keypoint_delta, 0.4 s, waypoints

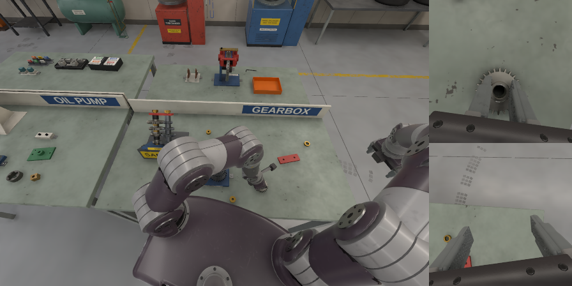R 631 572 289, 44 89 9, 20 1 -98, 94. L 243 830 299, 45 89 9, 20 0 -98, 29. Base. Camera 1682, 0 83 55, 100 0 0

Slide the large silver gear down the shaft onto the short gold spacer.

R500500500 L457426478499499509503499490 B500500500
